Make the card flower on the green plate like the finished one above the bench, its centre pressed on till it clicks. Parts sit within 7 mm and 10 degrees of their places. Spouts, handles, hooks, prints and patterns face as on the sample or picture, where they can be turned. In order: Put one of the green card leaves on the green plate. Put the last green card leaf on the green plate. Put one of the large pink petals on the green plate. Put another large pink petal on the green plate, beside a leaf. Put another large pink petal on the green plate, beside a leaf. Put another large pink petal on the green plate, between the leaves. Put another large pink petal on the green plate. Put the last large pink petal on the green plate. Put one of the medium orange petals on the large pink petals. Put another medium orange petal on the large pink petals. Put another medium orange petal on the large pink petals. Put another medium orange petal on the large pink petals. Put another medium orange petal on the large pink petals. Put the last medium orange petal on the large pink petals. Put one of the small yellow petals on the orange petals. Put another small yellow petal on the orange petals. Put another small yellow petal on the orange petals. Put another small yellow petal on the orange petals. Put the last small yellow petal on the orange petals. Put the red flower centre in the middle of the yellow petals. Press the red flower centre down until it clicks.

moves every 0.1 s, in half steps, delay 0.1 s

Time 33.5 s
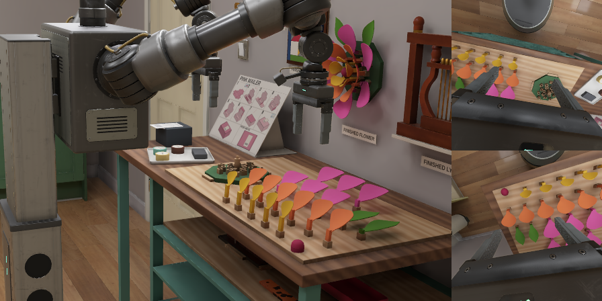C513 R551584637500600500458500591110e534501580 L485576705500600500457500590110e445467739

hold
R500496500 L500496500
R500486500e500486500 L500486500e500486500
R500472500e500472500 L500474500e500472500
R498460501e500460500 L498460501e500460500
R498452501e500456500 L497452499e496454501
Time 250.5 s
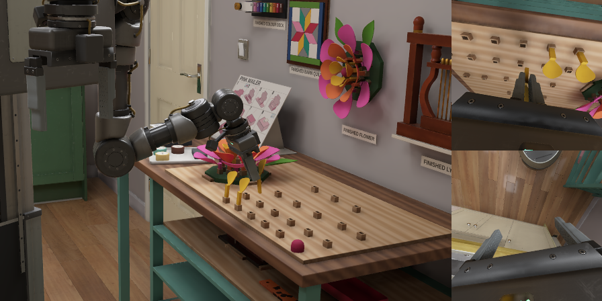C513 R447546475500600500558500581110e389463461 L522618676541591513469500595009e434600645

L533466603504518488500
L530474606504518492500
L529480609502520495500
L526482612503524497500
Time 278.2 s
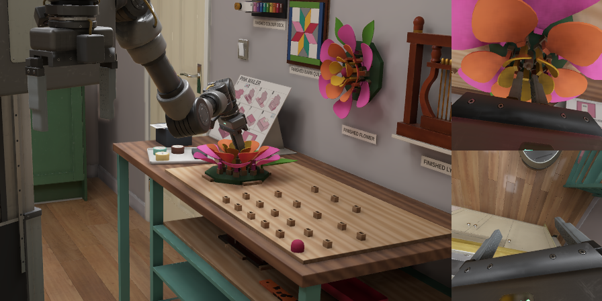C513 R447546475500600500558500581110e389463461 L514627770532593516456500590014e475583687

L500498500500500500497
hold
L500500500500500500497
hold
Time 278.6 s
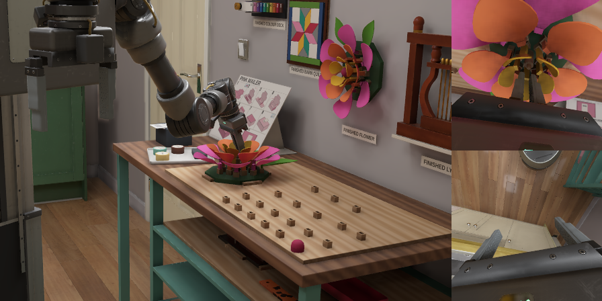C513 R447546474500600500558500581110e389463461 L514626770532593516456500590007e475583688

L500502500
L500510500
L499518498
L500520500
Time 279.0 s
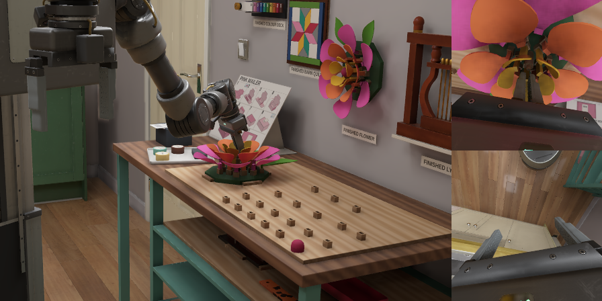C513 R447546474500600500558500581110e389463461 L514628770532593516456500590007e475583687

L500518500
L500512500
hold
L500506500
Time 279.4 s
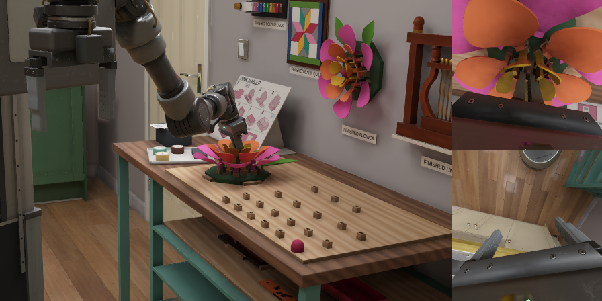C513 R447546474500600500558500581110e389463461 L514630770532593516456500590007e475583687

hold
hold
L500492500
L497478499
L497458492
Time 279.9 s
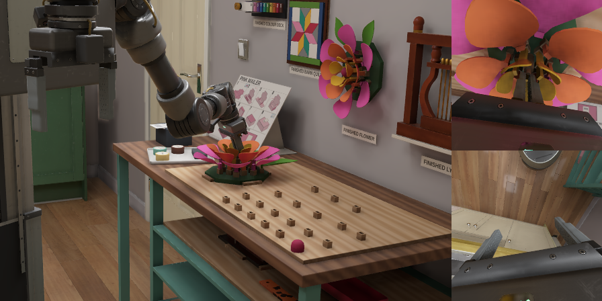C513 R447546475500600500558500581110e389463461 L514628770532593516456500590007e475583687

L498444482500502500500
L500438460500506500500
L505442437501506497500
L513462412502506495500
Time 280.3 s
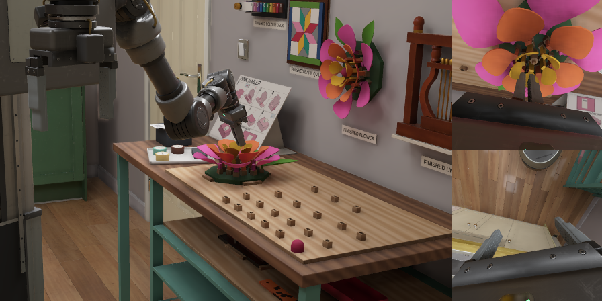C513 R447546475500600500558500581110e389463461 L514616763533593516458499591007e473586683

L518478398504506494540
L521492388504506494540
L523500387504504492540
L524508389504504492532
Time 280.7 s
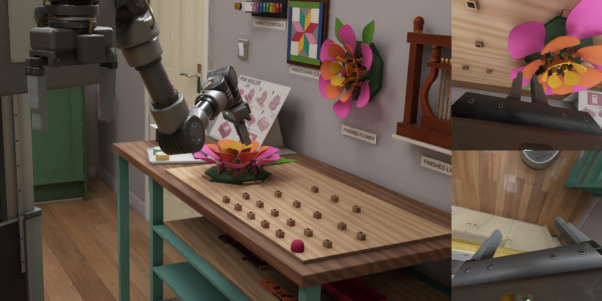C513 R447546474500600500558500581110e389463461 L518614741537591518461498592032e470593665

L526510389502504495500
L526512389502504495500
L525512391
L527512392
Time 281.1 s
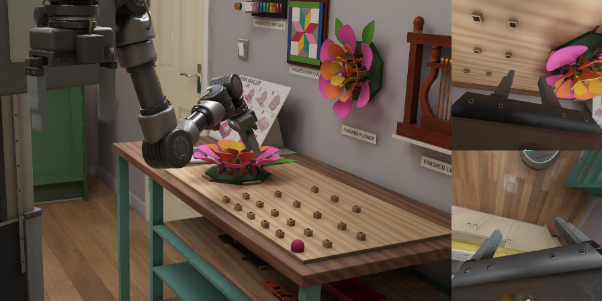C513 R447546474500600500558500581110e389463461 L523616718541589519463497593050e461597649

L528512394500502500500
L530512394
L529510392498504501500
L528510390497504503500
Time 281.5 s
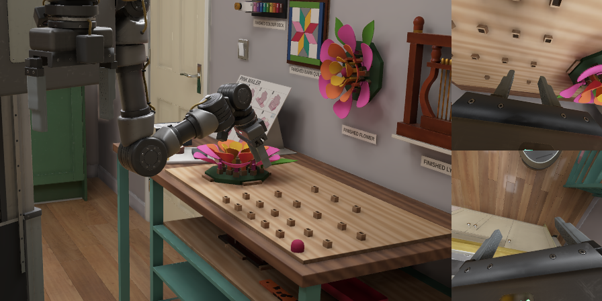C513 R447546474500600500558500581110e389463461 L529618695540590519464497593050e445600651

L529510392498504505500
L528512390498504505500
L528512388496504508500
L526512391495504510500
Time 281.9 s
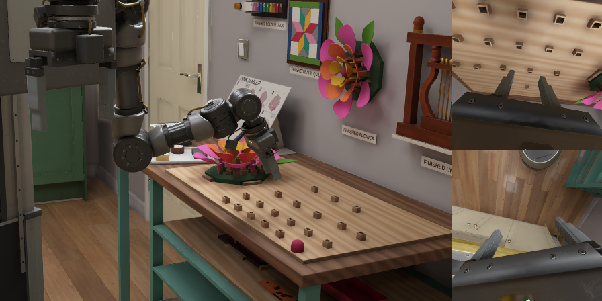C513 R447546475500600500558500581110e389463461 L535620673537591517466497594050e442599664

L526512391495504510500
L526512389493506511500
L521512388494506513500
L519512389493508515500
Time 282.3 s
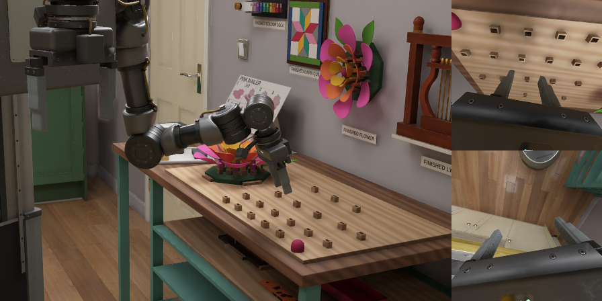C513 R447546474500600500558500581110e389463461 L539623650530595512470497595050e453597664

L517512388493510517500
L515516388492510520500
L513518389492510520500
L509524397491512522500
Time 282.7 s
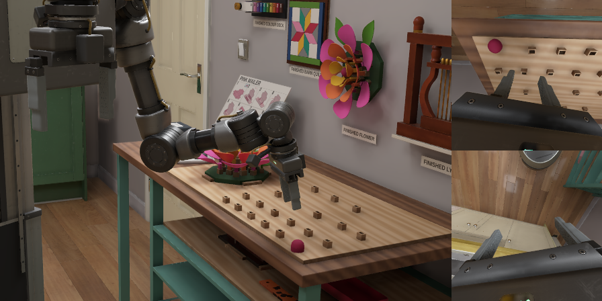C513 R447546474500600500558500581110e389463461 L543626627518598506476498597050e464596651

L507528406492512524500
L501534427493510522500
L500534453495508517500
L498530477498506511500
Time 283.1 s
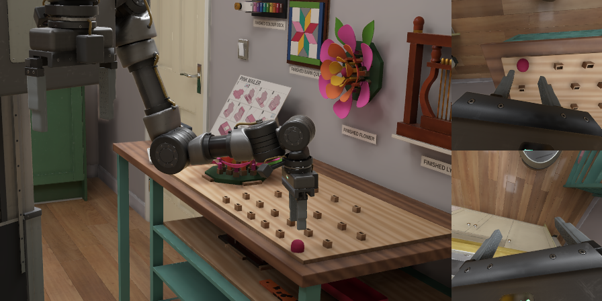C513 R447546474500600500558500581110e389463461 L543633611503600501484500599050e470594638

L500522494498504507500
hold
hold
hold
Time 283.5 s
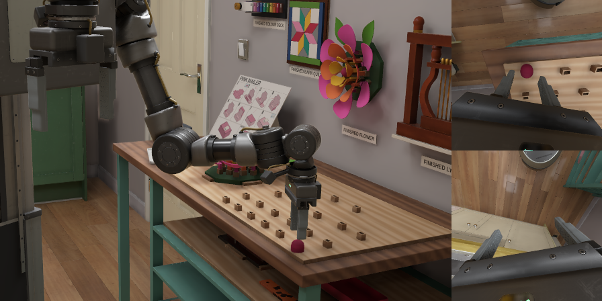C513 R447546474500600500558500581110e389463461 L543636610500600500485500599050e471593636

hold
hold
L501514502
L501526502
L501534502
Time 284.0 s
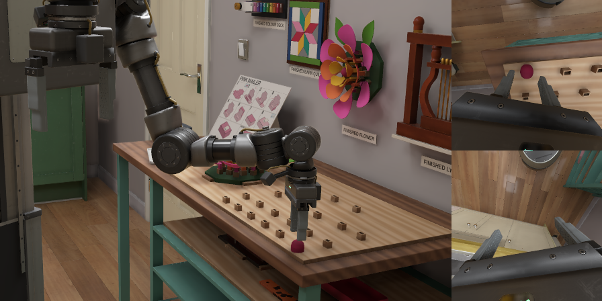C513 R447546474500600500558500581110e389463461 L543638610500600500485500599050e471593636

L500532500
L500524500
L500514500
L500506500
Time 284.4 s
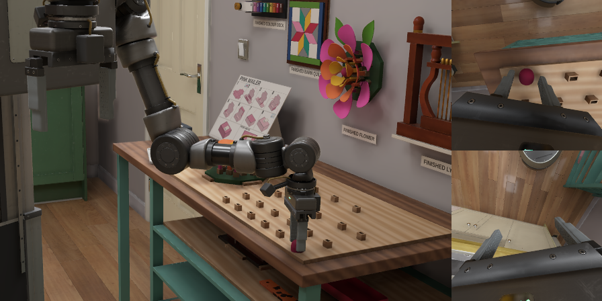C513 R447546474500600500558500581110e389463461 L543643610500600500485500599050e470594636

hold
hold
L500500500500500500494
hold
hold
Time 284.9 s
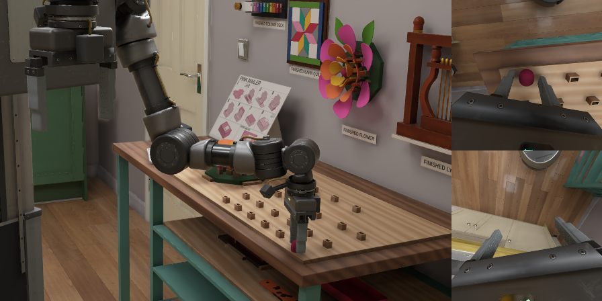C513 R447546474500600500558500581110e389463461 L543644610500600500485500599044e470594636

L500500500500500500494
hold
L501500502500500500494
hold
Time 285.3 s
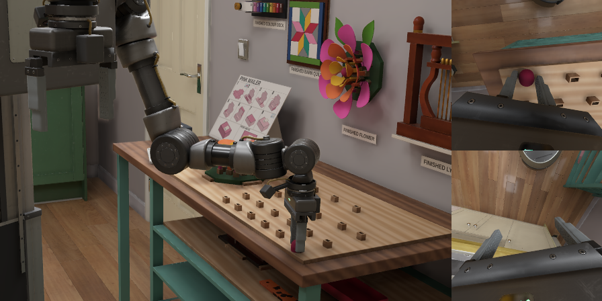C513 R447546474500600500558500581110e389463461 L543644610500600500485500599032e470594636

L500498500500500500494
hold
L500500500
hold
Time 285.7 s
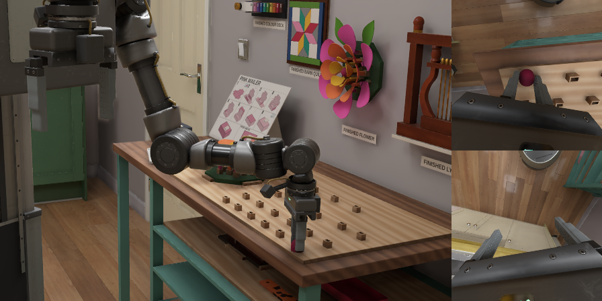C513 R447546474500600500558500581110e389463461 L543644610500600500485500599030e470594636

L500500500500500500494
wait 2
L500490500
L501478502499500498500
L499466515500500494500
L498462535502500489500
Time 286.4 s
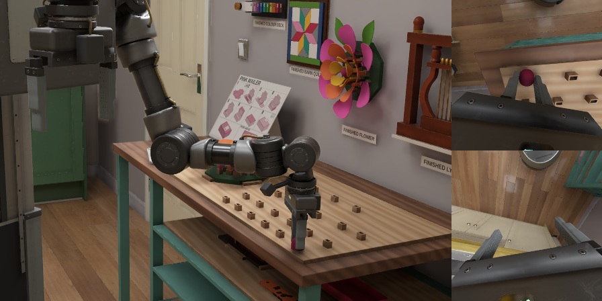C513 R447546474500600500558500581110e389463461 L544641610501600500485500599030e470594637

L496460565504498482500
L492464590503498480500
L490468608503498478500
L488474615505498479500
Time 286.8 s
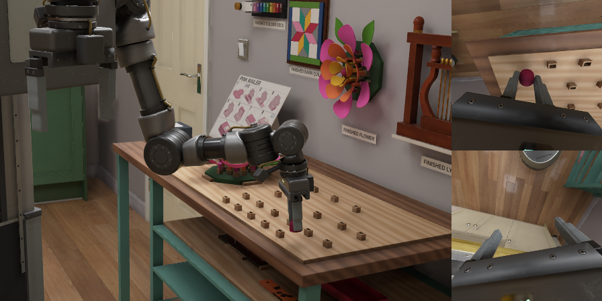C513 R447546474500600500558500581110e389463461 L543633625514599502484500599030e461597648

L487478617505498479500
L487480617506500481500
L486480615507500483500
L488480615505500485500
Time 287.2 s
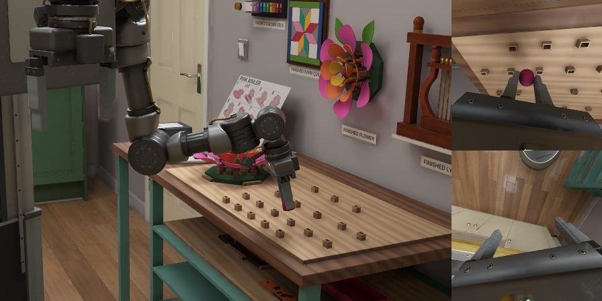C513 R447546474500600500558500581110e389463461 L540628649528596505484500599030e450599654

L486480615505500485500
L485478616506500487500
L485476616507502489500
L484476614506502494500
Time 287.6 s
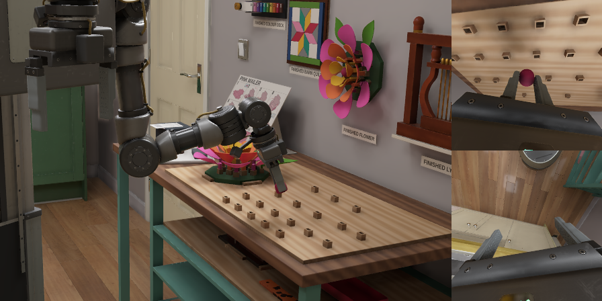C513 R447546474500600500558500581110e389463461 L537624673537593508485498599030e447600646

L481474613505502496500
L480474616504502499500
L479476612502502499500
L479474612503502501500
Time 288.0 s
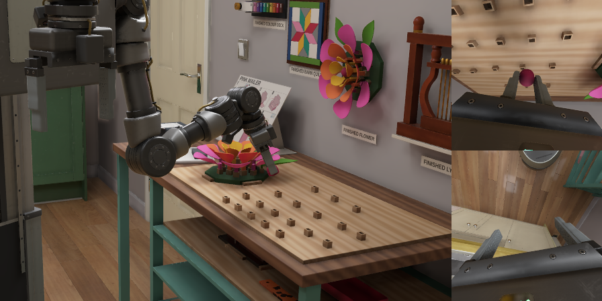C513 R447546474500600500558500581110e389463461 L533619696540591510486496599030e460597642

L477474613504504505500
L475474613503504508500
L472474612499502509500
L472476610498500511500
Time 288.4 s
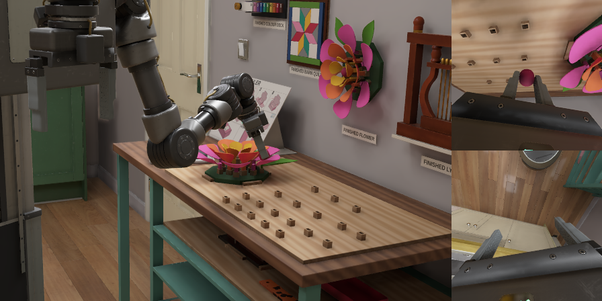C513 R447546474500600500558500581110e389463461 L527613720538592510489494599030e471594656

L470478611498500513500
L466480612497500516500
L464484611494498519500
L462486607494496524500
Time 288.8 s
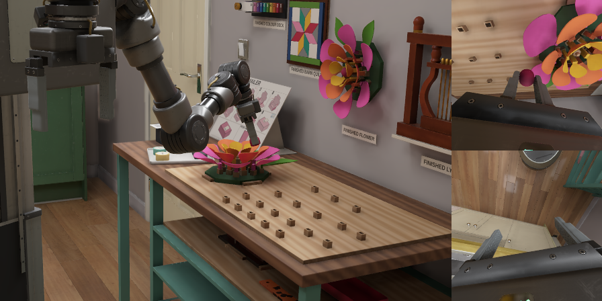C513 R447546474500600500558500581110e389463461 L521609743528596508490495599030e474587678

L461492605492494526500
L464498596492494526500
L468508575494496524500
L476516551495496521500
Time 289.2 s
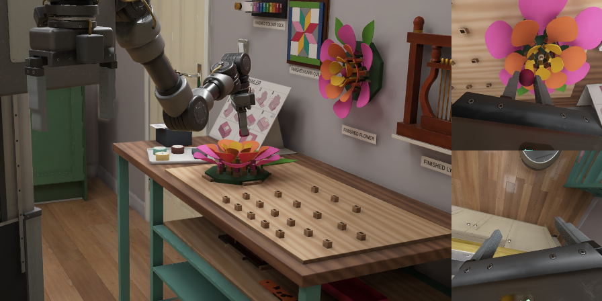C513 R447546475500600500558500581110e389463461 L513608764510599502487499599030e472577699

L486520526497498516500
L495516510499498509500
L498510501499500504500
hold
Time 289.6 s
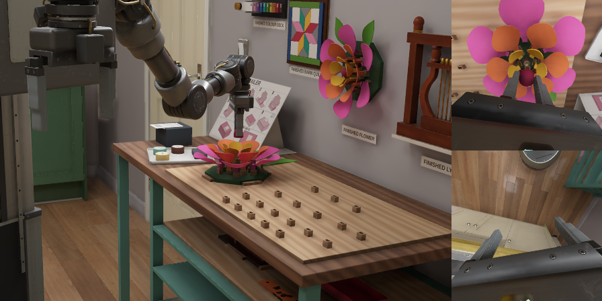C513 R447546474500600500558500581110e389463461 L511612769500600500485500599030e471574704

hold
hold
hold
L497518499
L496536499
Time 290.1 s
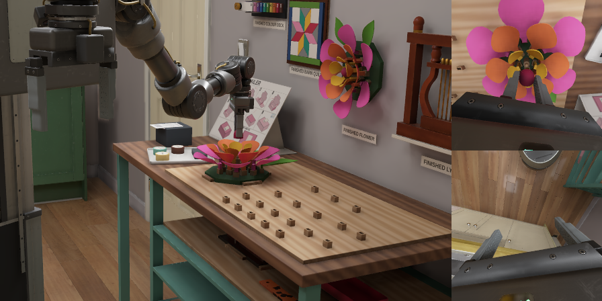C513 R447546474500600500558500581110e389463461 L511613769500600500486500599030e471574704

L496548499
L498548501
L500542500
L500534500
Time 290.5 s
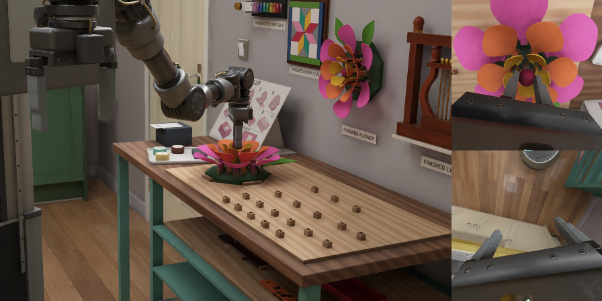C513 R447546475500600500558500581110e389463461 L510623769500600500486500599030e470575702

L500524500
L499518498
L500514500
L500512500
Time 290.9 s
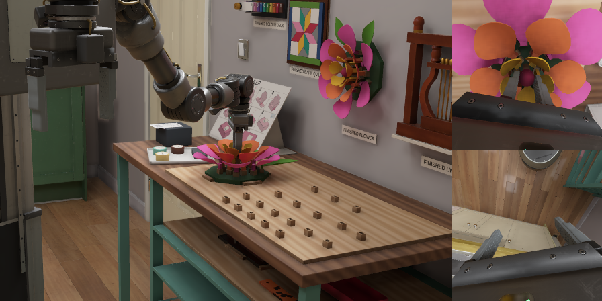C513 R447546474500600500558500581110e389463461 L510627769500600500486500599030e470575702

L500506500
hold
hold
hold
hold
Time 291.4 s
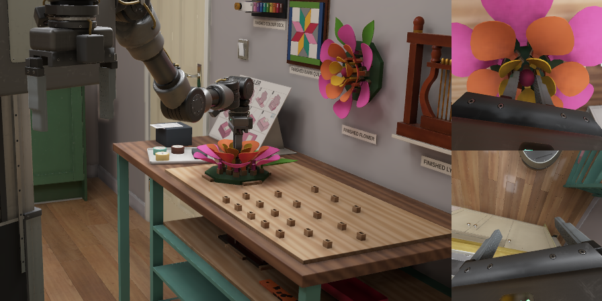C513 R447546474500600500558500581110e389463461 L510628769500600500486500599030e470576702

hold
L500500500500500500510
L500500500500500500505
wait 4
L500498500
L500488500
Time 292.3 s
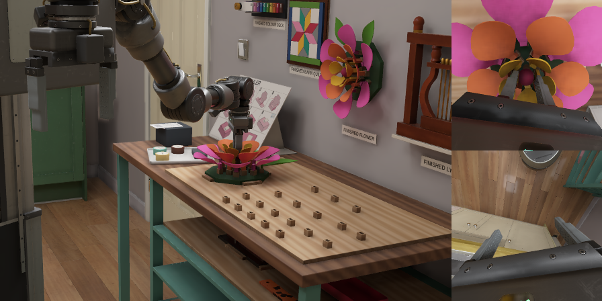C513 R447546474500600500558500581110e389463461 L510628768500600500486500599035e470576702

L500476500
L500468500
L500470500
L500480500
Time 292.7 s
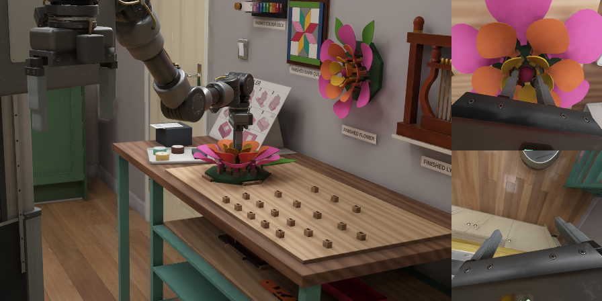C513 R447546474500600500558500581110e389463461 L510623769500600500486500599035e471575702

hold
hold
L500502500500500500465
L500500500
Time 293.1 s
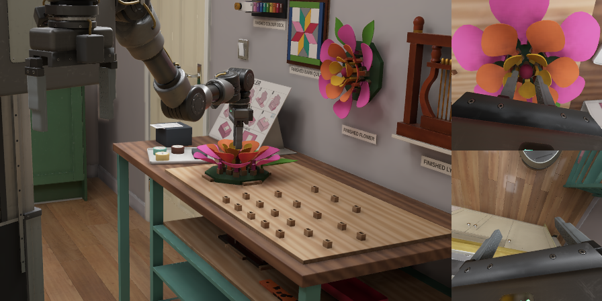C513 R447546474500600500558500581110e389463461 L510622769500600500486500599035e471575702

hold
hold
hold
hold
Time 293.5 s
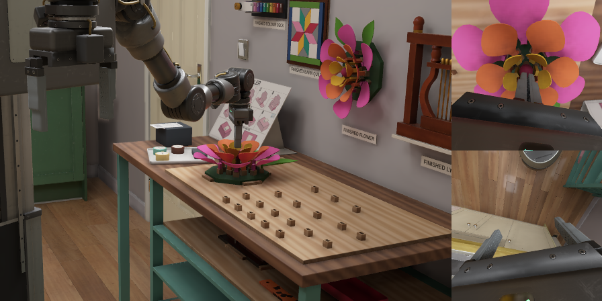C513 R447546474500600500558500581110e389463461 L510622769500600500486500599000e471575702

hold
hold
L500510500
L499518498
L499522498
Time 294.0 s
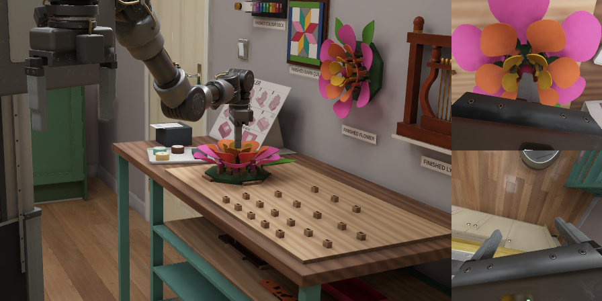C513 R447546474500600500558500581110e389463461 L510624768500600500486500599000e471575702

L500520500
L498520501
L498524501
hold
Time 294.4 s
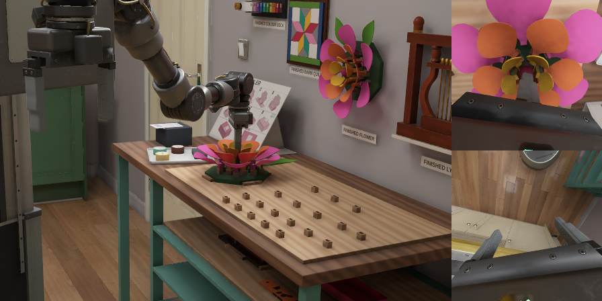C513 R447547474500600500558500581110e389463461 L510625768500600501486499599000e471575702

L500526500
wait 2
L500512500
L500496500
L498468501
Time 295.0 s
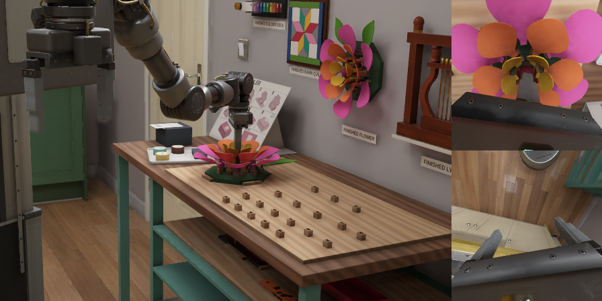C513 R447547474500600500558500581110e389463461 L510625768500600500486500599000e471575702

L497438503500500500540
L488422509501500496540
L476422515501500491540
L462430531502500487540
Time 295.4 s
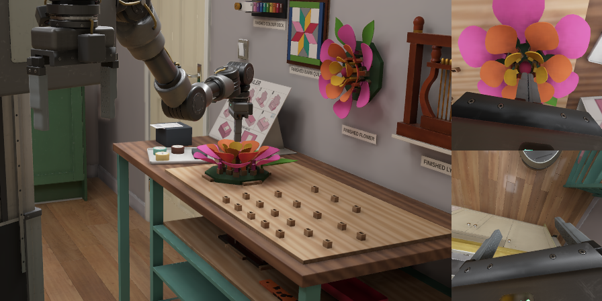C513 R447546474500600500558500581110e389463461 L509613770502600500486500599015e470574704

L454442544502500482540
L457456545502500482540
L462468537502500487540
L472478523501500491540
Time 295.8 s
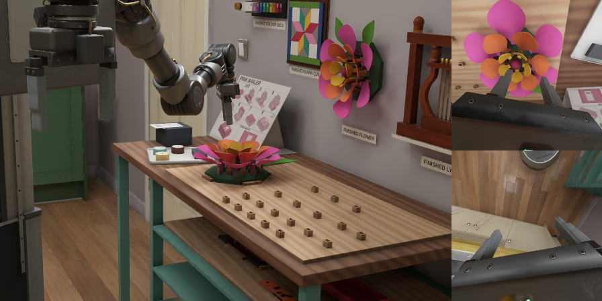C513 R447546475500600500558500581110e389463461 L500602778514599502486500599072e469571707

L483486512502500495531
L491494505
hold
hold
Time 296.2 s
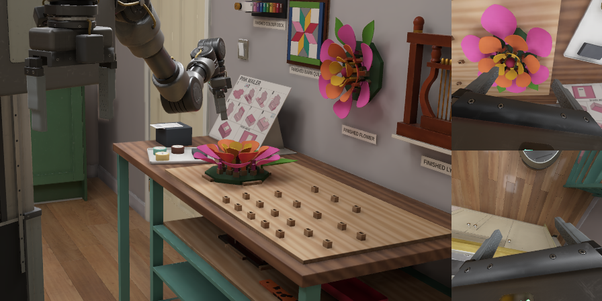C513 R447546474500600500558500581110e389463461 L497599780517598503486500599110e469571708

hold
L500500500
hold
hold
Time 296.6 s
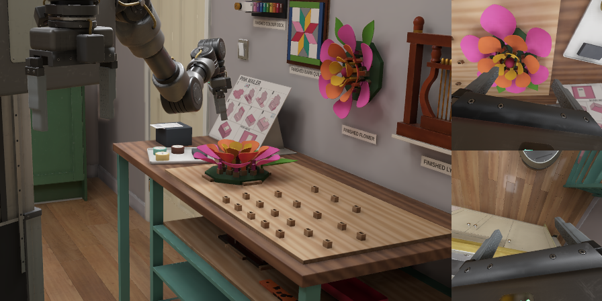C513 R447546475500600500558500581110e389463461 L497599781517599503486500599110e469571708

hold
hold
hold
hold
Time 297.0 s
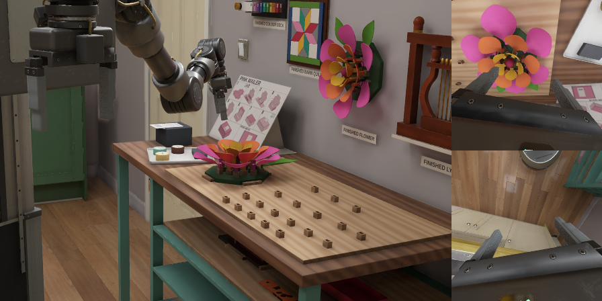C513 R447546474500600500558500581110e389463461 L497599781517599503486500599110e469571708

hold
hold
hold
hold
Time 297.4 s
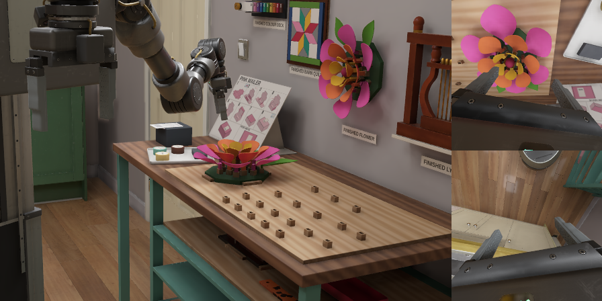C513 R447546475500600500558500581110e389463461 L497599781517599503486500599110e469571708

done
